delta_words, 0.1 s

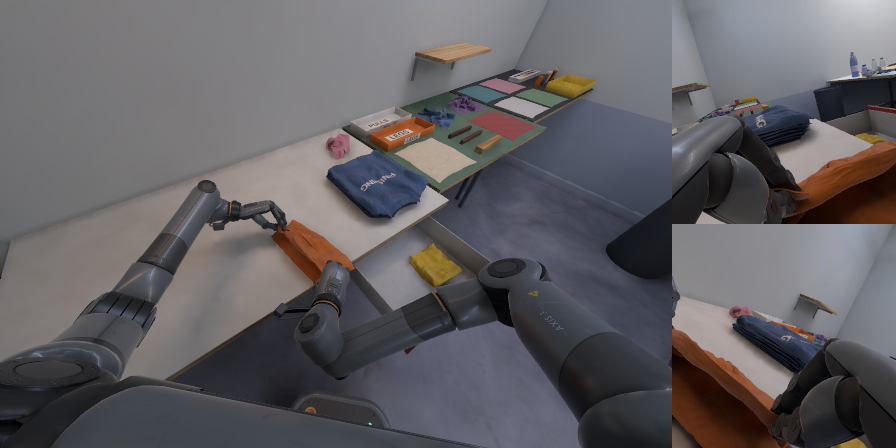R -20 575 316, -6 85 52, 39 -46 80, 0, tips 14 42 124, 24 49 125, 6 53 125, -13 48 121. L -179 572 489, 59 79 -15, -72 43 -54, 0, tips 14 -43 122, 24 -50 125, 6 -50 126, -13 -48 121. Base. Head 9 49. Camera 1438, 0 75 66, 100 0 0

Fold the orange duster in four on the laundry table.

R left 5 down 16 near 5 tipaway 1t509538478i498476487m500487493r500501500 L left 7 down 14 near 4 tipaway 1 tipright 1 open 1t508466481i498523488m500514492r500500500 B500500500
